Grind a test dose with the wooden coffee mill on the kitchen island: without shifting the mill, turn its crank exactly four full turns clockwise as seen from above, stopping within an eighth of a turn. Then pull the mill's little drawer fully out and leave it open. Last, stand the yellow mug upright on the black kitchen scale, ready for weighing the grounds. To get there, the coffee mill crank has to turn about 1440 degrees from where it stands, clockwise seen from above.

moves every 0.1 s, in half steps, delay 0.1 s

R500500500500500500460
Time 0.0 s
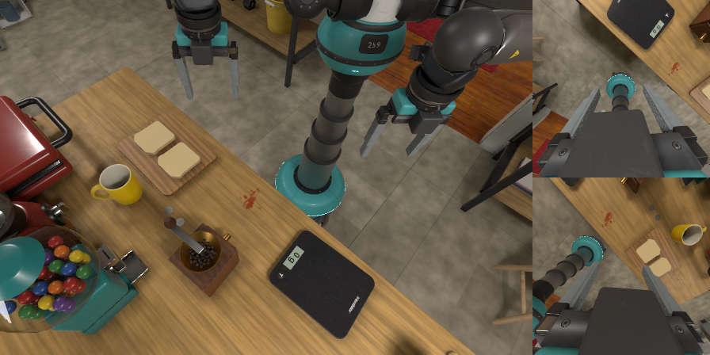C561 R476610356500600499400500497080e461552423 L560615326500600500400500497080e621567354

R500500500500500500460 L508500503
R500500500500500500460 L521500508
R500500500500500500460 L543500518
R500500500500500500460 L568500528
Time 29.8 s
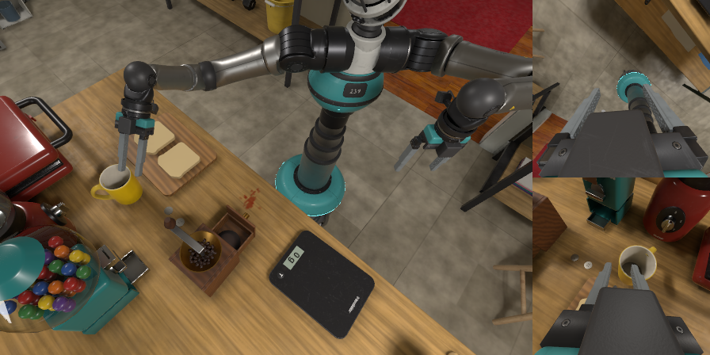C561 R417663338479571433405500530036e458660426 L597653341500600501400500497080e657607368

R494532473
R497520481
R498510491
hold
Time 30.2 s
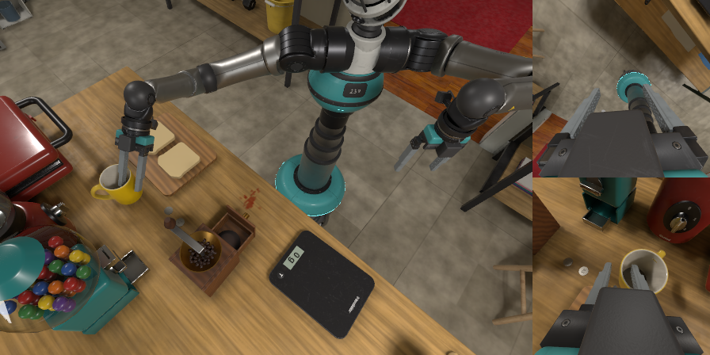C561 R416670332479571433405500530036e458660424 L597653341500600501400500497080e657607368

hold
R500500500500500500464
hold
hold
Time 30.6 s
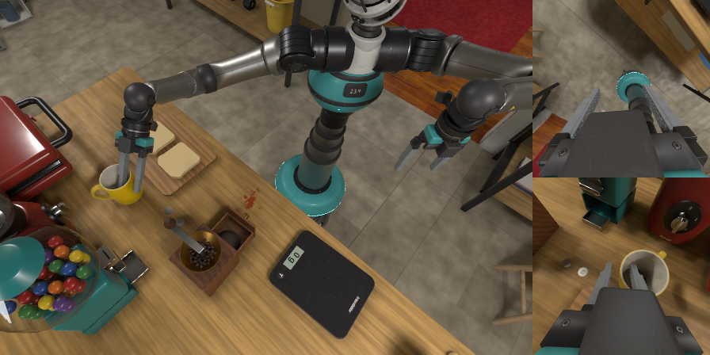C561 R415670332479571433405500530028e458660424 L597653341500600501400500497080e657607368

hold
hold
hold
hold
R501492499
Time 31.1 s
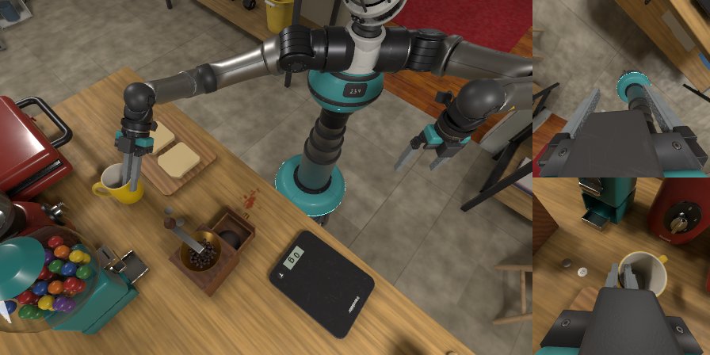C561 R415670332478571433405500530010e458660424 L597653341500600501400500497080e657607368

R501478499
R500452500
R500434500
R499424499
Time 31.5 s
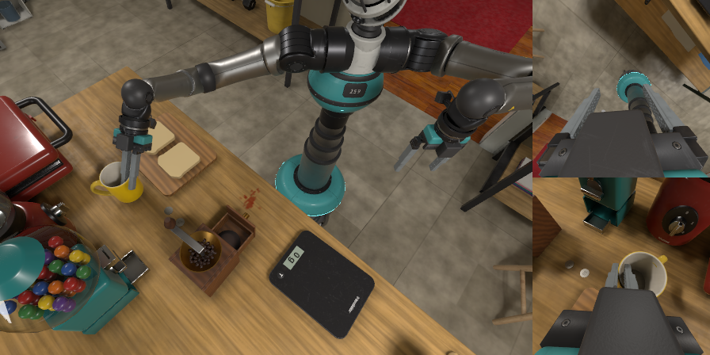C561 R415666332479571433405501531010e457658423 L597653341500600501400500497080e657607368

R497430500
R499446501
R500466500
R500484500
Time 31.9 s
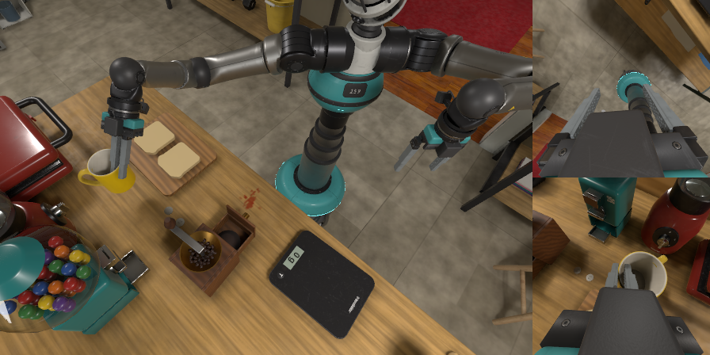C561 R415652332479571433405500530010e454651420 L597653341500600501400500497080e657607368

hold
hold
R511496498
R530490494
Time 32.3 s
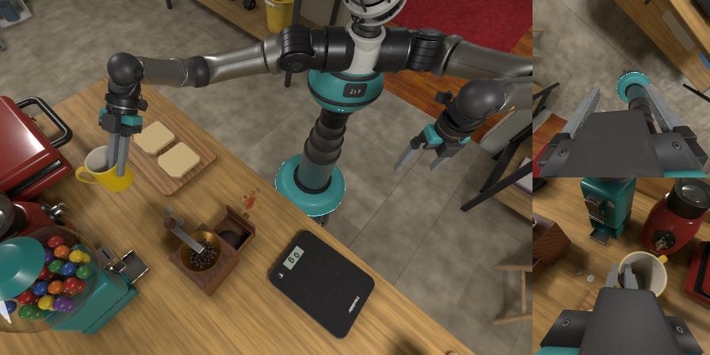C561 R415650332479571433405500530010e454650419 L597653341500600501400500497080e657607368

R556482490e500498506
R579476486e498494504
R595474479499500501500e496486496
R603476477
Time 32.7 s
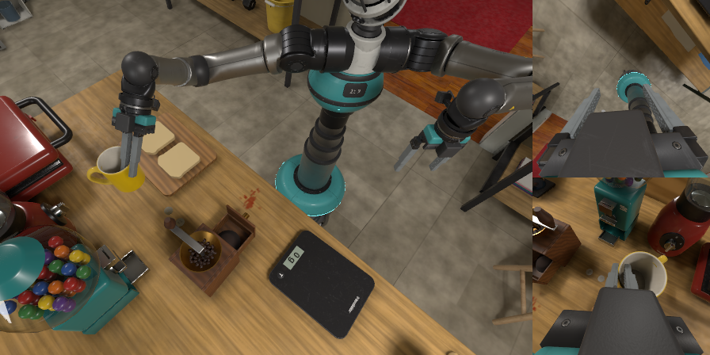C561 R426647330478571433405500531010e453649420 L597653341500600501400500497080e657607368

R606478474
R606476474
R606478471
R606480469
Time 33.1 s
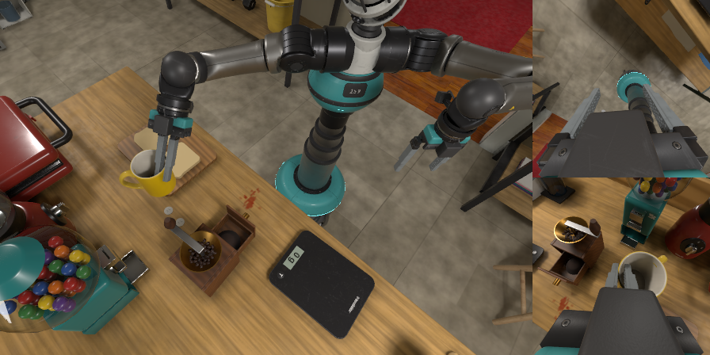C561 R449643325478571433405500531010e452643417 L597653341500600501400500497080e657607368

R605484467499496501500
R604486466499492501500
R605488461500486500500
R608492459500478500500
